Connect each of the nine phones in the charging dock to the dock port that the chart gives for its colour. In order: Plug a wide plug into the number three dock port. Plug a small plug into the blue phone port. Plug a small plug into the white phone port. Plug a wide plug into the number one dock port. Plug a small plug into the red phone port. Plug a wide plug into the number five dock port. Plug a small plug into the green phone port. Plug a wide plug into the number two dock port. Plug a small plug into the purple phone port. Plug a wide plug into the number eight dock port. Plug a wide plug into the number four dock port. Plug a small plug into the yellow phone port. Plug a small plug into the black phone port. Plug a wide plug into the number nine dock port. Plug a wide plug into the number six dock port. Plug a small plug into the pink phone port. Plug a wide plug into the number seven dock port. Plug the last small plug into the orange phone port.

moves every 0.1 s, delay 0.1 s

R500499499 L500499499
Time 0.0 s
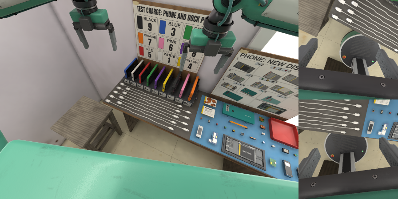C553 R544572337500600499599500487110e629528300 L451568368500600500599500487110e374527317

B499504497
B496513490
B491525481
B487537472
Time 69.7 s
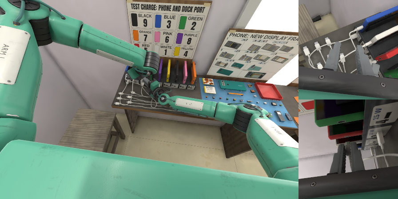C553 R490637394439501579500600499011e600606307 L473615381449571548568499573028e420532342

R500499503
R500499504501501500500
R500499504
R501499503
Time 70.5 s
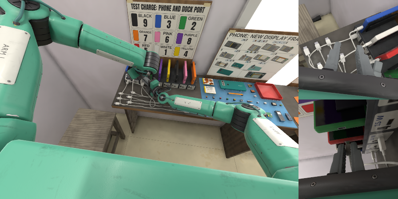C553 R490637398440500580500600500011e598606308 L473615381449571548568499573028e420532342

R503498507
R504498509 L500500500
R505498510
R505498510
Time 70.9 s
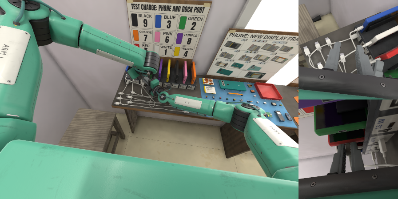C553 R490637399439500579500600500011e598606308 L473615382449571548568499573028e420532343

R506498511
R506498513
R507497515
R507497517
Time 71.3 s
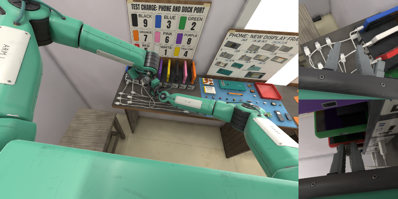C553 R490637400438500578501600500011e598606309 L473615382449571548568499573028e420533343

R508497518
R508497518
R508497518
R500500500500500500500
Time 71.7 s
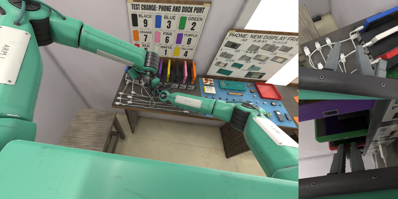C553 R491637402437500578501600500011e598606309 L473615382449571548568499573028e420533343

R500500500
hold
hold
hold
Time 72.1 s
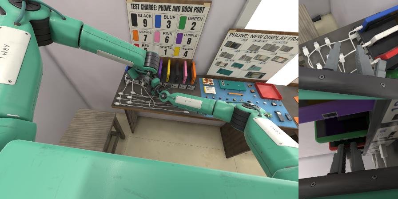C553 R490637400437500577500600500011e598606308 L473615382449571548568500573028e420532342

hold
R500499499500500500500
hold
hold
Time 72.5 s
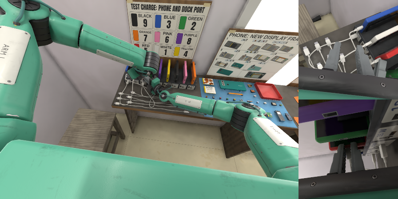C553 R491637401437500577500600500011e598606308 L473615381449571548568499573028e420532342

hold
R500499499500500500511
hold
R500500499
R500499499500501499500
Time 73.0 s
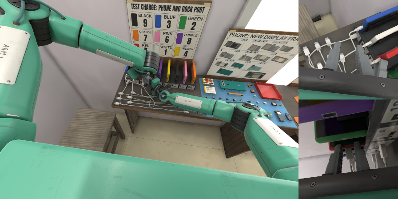C553 R491637400437500577500600500022e598606308 L473615381449571548568499573028e420532342

R500499498
R502498495500500500500
R506498491499499501500
R512494485495496502500
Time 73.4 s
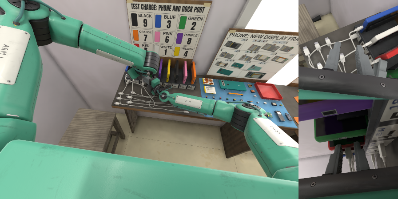C553 R491637400437501578501600500022e599606308 L473615381449571548568499573028e420532342

R516490479489492504500
R517483478482487506500
R516478479477482507500
R518478480474480504500
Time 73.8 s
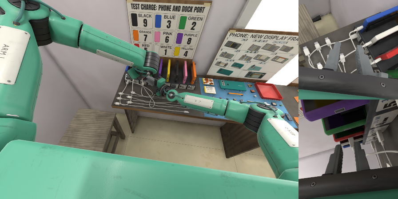C553 R497634392429509570496599483022e610601304 L473615381449571548568499573028e420532342

R524483480472480500500
R528487482474483495500
R533496484477486490500
R536502486479490485500
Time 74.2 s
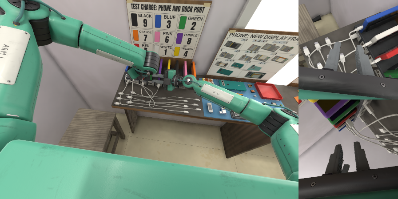C553 R507627384413531539505584446022e621598298 L473615381449571548568499573028e420532342

R538506487480494481500
R539507488482498476500
R539507488484501473500
R539507487486504469500e500446514
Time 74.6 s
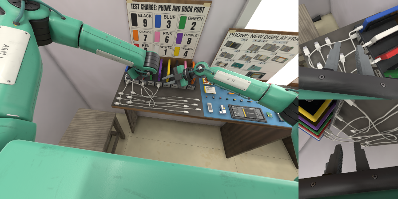C553 R523629379423562518531560426022e628580301 L473615381449571548568499573028e419532342

R540508487487507466500
R540507488489510464500 L499497497500497500500
R539507488491512463500 L498494495500493500500
R540507488494515460500 L498492493500489500500
